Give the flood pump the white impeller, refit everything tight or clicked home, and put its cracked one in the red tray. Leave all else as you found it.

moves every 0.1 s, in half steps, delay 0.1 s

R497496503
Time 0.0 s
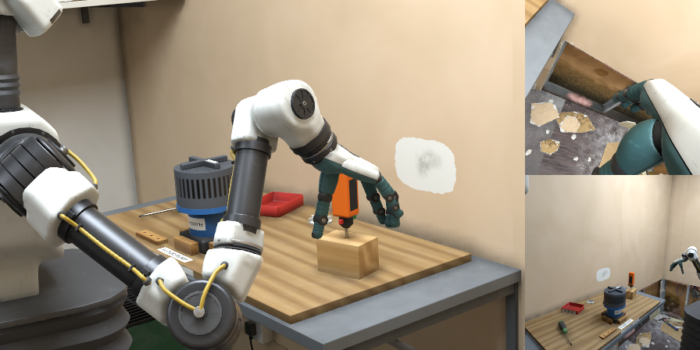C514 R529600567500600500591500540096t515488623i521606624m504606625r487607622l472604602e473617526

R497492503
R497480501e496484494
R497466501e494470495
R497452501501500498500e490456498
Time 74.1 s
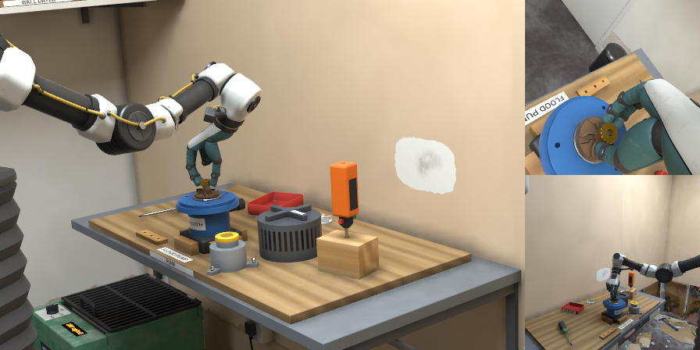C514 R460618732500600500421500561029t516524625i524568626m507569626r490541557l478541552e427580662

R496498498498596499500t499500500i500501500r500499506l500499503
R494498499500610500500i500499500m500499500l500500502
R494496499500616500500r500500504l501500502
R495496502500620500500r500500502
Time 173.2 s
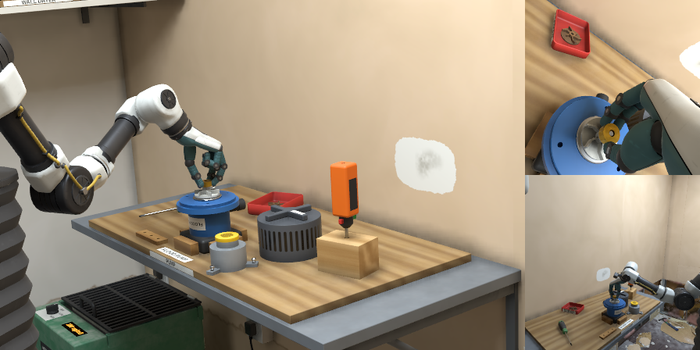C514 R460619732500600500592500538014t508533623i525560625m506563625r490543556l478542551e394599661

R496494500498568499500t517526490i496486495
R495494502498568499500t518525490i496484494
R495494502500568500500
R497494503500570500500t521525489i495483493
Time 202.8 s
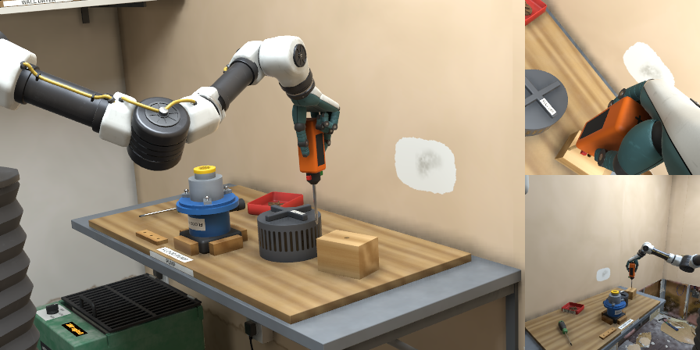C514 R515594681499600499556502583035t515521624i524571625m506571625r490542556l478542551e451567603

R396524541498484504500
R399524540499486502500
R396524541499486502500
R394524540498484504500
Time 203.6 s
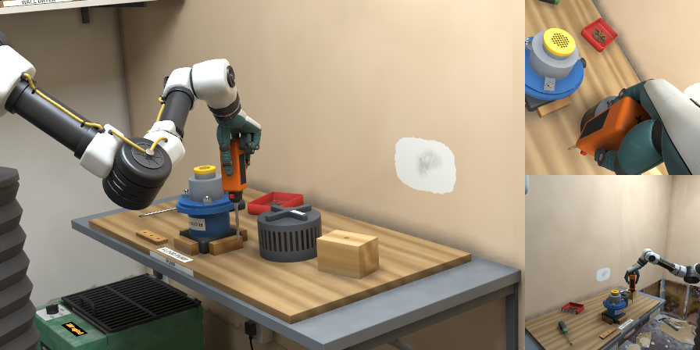C514 R474605697497600496537505593035t515521624i524571625m506571625r490542556l478542551e436589610

R401522539497486503500
R418526531497488501500
R439530523499492502500
R467530516499496502500
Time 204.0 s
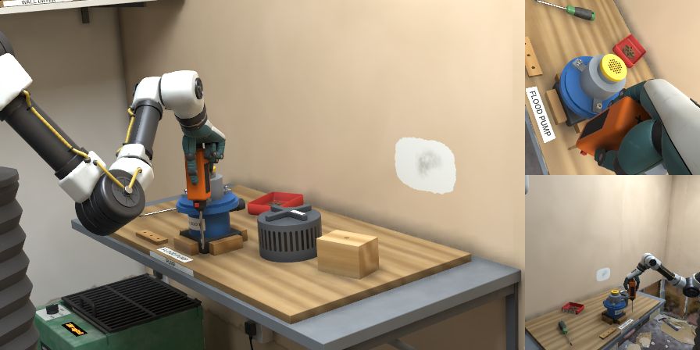C514 R456611704497600494528506596035t515521624i524571625m506571625r490542556l478542551e421601622

R488524512
R502510514
R503500517
R502494519
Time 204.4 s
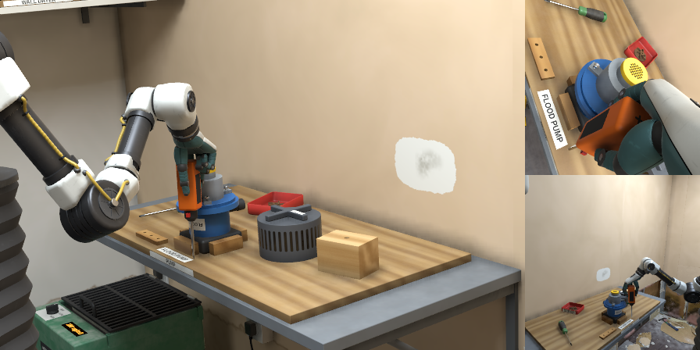C514 R454616707496600494527507596035t515521624i524571625m506571625r490542556l478542551e417603625

R501494518
R501494516t506542483i497478493m499479492r500501500
R500494511
R498496504
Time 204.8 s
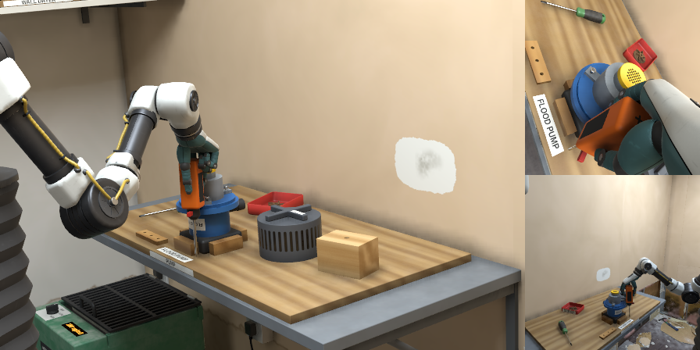C514 R455615710496600494527507596035t515521624i524571625m506571625r490542556l478542551e416603629

hold
hold
R495484491
R492470479t503542483
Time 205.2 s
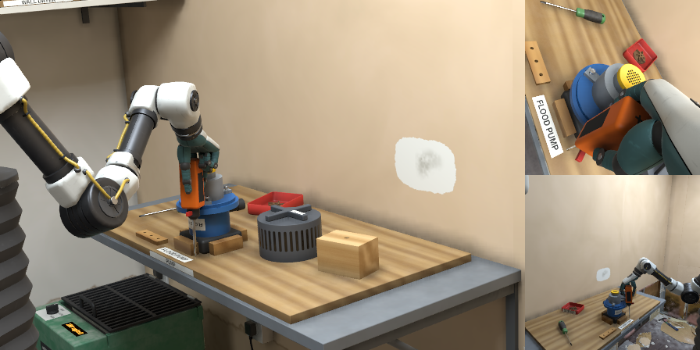C514 R455616710496600494527507596035t517521624i523571625m506571625r490543556l478542551e416603630

R490450474503500499500
R492430474
R495408487504500500500
R501392503505500498500
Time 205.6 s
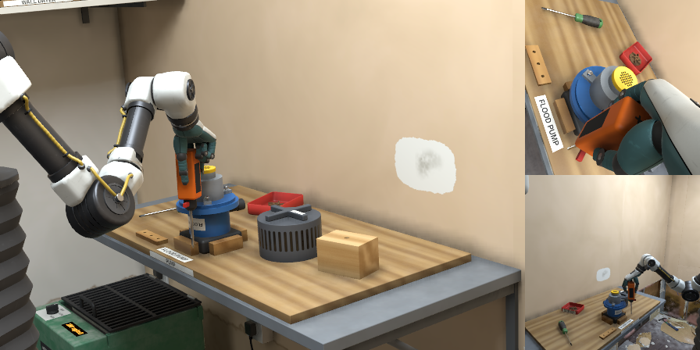C514 R454605706496600495527506596035t517521624i523571625m506571625r490543556l478542551e424599625

R512390523505500498500
R524400539505500498500t502542483
R531414552504500500500
R532432554504500500500
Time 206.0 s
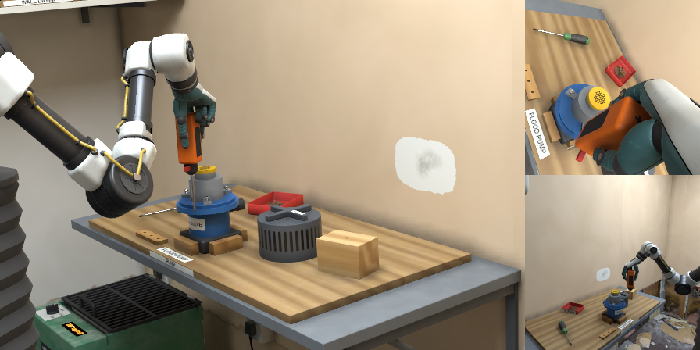C514 R457588710497600499527502596035t517521624i523571625m506571625r490543556l478542551e429593634

R523462537
R510488518
R499500502501500498500
R496498498
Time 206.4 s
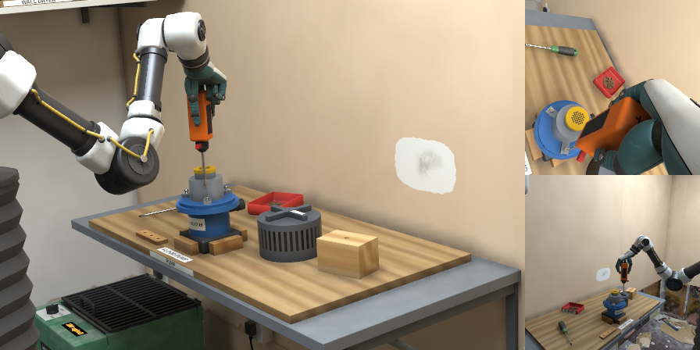C514 R462580718497600500527501596035t516521624i523571625m506571626r490543556l478542551e430588646

hold
hold
hold
hold
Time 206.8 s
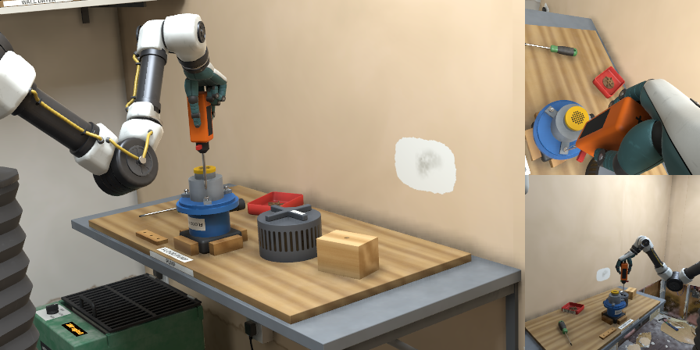C514 R462580718498600501527500596035t516521624i523571625m506571626r490543556l478542551e429588646

R497498501
R497504503
R497514503
R497524501
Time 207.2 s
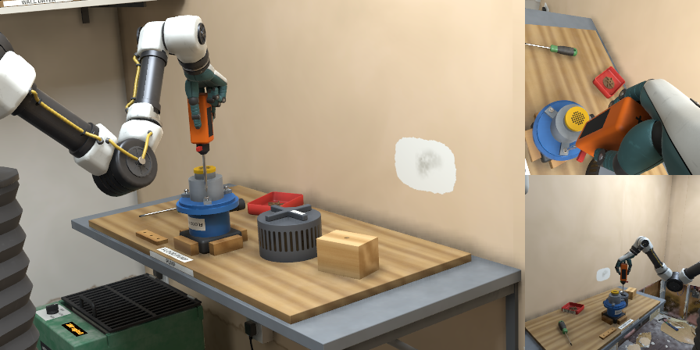C514 R462582718498600501527500596035t516521624i523571625m506571626r490543556l478542551e429589646

R498530499500502500500
R496534498t502542483
R496534498
R498528499t505541483m499478491
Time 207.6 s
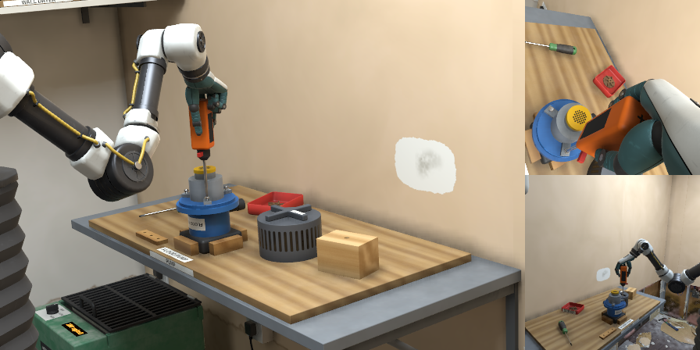C514 R462585718499600502528498596035t513521624i523571625m506571625r490543556l478542551e427591644

R500522500497502503500
R501520503
hold
R497520501497502501500
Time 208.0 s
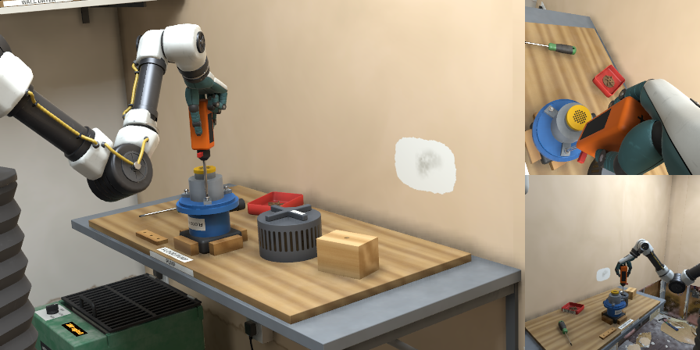C514 R462585718498600502529499596035t514521624i523571625m506571625r490543556l478542551e427591645

R496518500
hold
hold
hold
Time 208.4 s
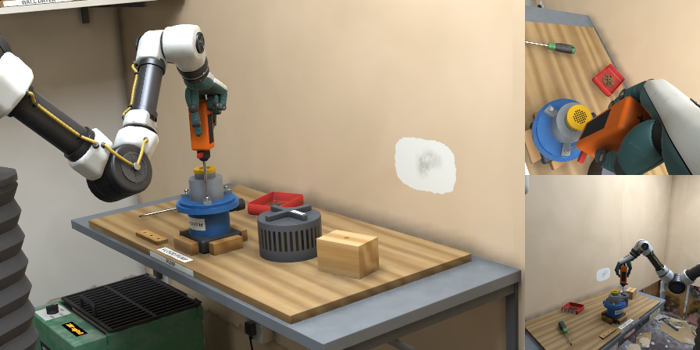C514 R462585718499600502529499596035t515521624i523571625m506571625r490543556l478542551e427591645

R498516499497502501500
hold
R496516500499502502500
hold
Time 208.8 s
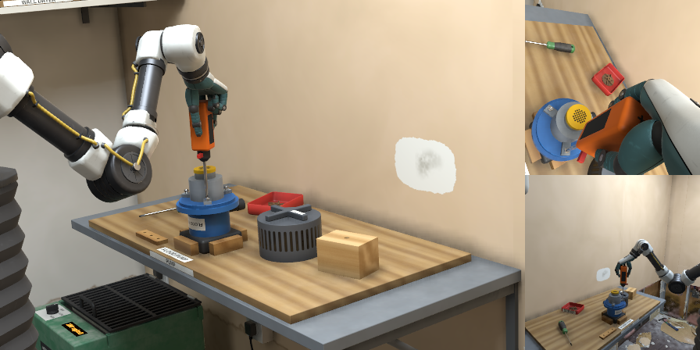C514 R462585718499600501530499595035t515521624i523571625m506571625r490543556l478542551e427591645

R498516499497502501500
R498516499
R497516501
hold
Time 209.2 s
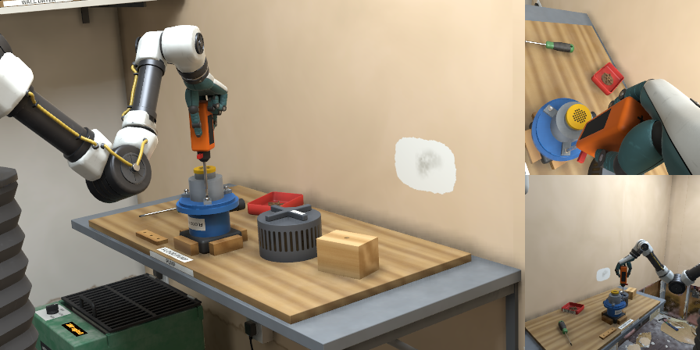C514 R462586718499600502531499595035t515521624i523571625m506571625r490543556l478542551e426591645

R497518501499502502500
hold
hold
R496516498497502501500
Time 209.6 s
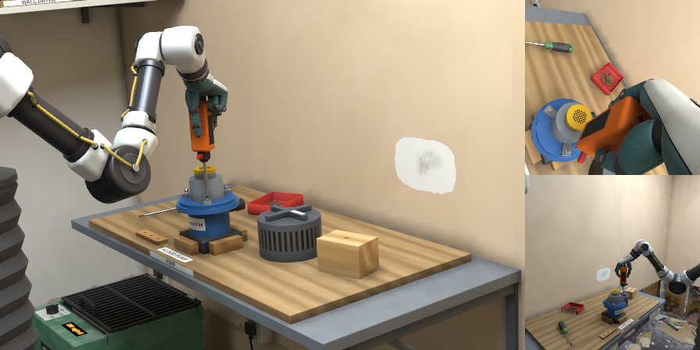C514 R462586718498600502532499595035t515520624i523571625m506571625r490543556l478542551e426592645

hold
R497516501
R497516501
hold
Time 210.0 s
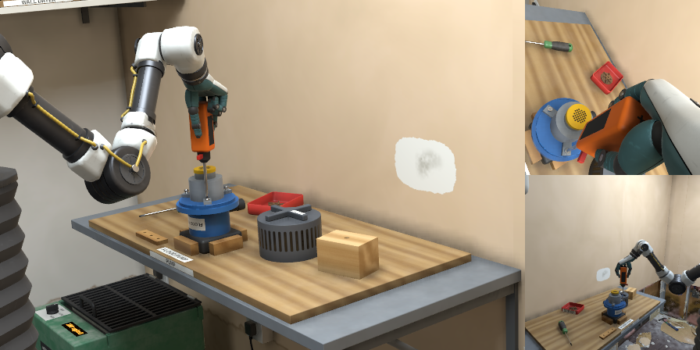C514 R462586718498600502533499594035t515521624i523571625m506571625r490543556l478542551e426592645

R496516500497502501500
R498518499
hold
R499496502500500500500
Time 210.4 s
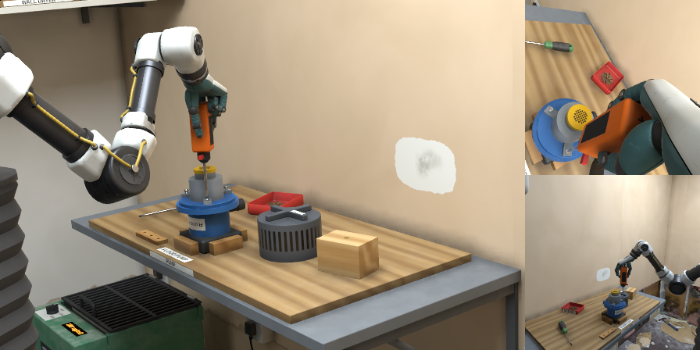C514 R462586718498600502533499595035t510520623i524569625m507571625r489543556l478542551e426592645

Rt511543484i497482494
hold
Rt515544484
hold
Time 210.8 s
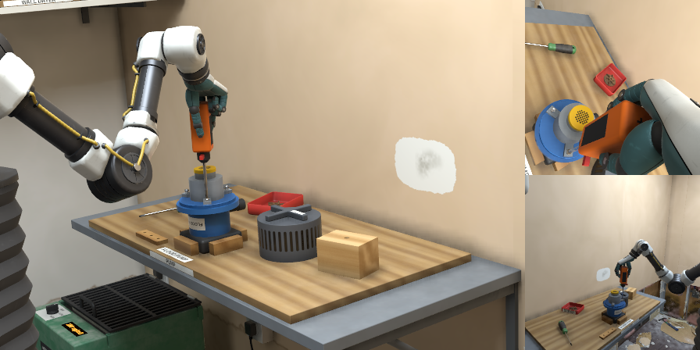C514 R462586719496600502531500595035t508519623i524568625m507571625r489543557l478542551e427591645

R501498498500502496500
R501496498500492496500t516544483
R500494500500480496500
R500494500499474497500
R498494499499470497500t514544482
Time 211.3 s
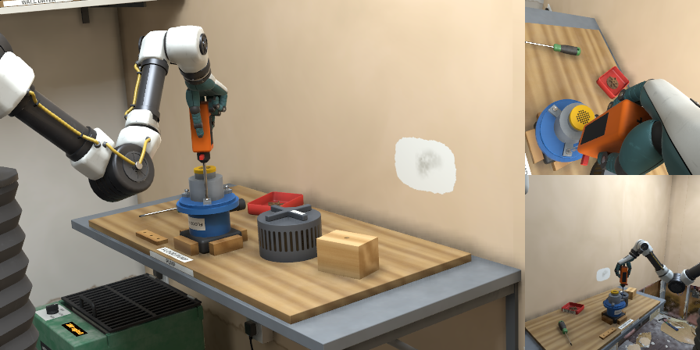C514 R462586719497600501521500598035t512519624i524569625m507571625r489543556l478542551e429590643

R498494499501470498500
R496494498501468498500
R496492500500470500500t508544483i498479494
R496490500500470500500
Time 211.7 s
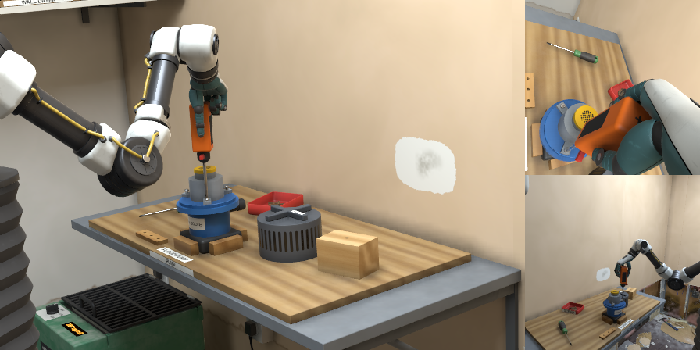C514 R462586719498600500501500600035t519520624i523571625m506569625r490543556l478542551e432587642

Rt502543483m500481492
R496490498i498476493
R496490498500500500500t498542483
hold
